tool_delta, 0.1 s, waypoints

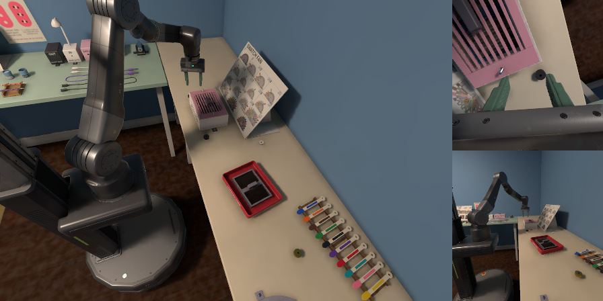R -120 628 932, 1 100 0, -100 1 -2, 55. Base. Camera 749, 5 78 62, 100 -7 0

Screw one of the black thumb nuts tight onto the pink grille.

R463528540500499427500 B500500500
